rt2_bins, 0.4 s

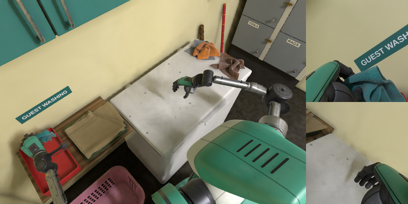R 521 -203 1001, 4 14 -99, 97 25 8, 55, tips 15 12 124, 21 82 125, 4 82 125, -13 82 121, -28 84 109. L 687 563 1025, 66 12 -75, -72 -21 -66, 5, tips 16 -48 119, 19 -68 126, 4 -68 125, -13 -63 122, -28 -63 109. Base. Camera 26 268 1906, 49 -28 -83, -55 -83 -4

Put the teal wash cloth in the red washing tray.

0 128 128 128 128 128 128 110 128 128 128 128 128 128 128 128 128 128 128 128 128 128 128 154 151 109 129 124 141 255 128 128 128 128 128 128 128 128 128 128 128 128 128 128 128 128 128 128
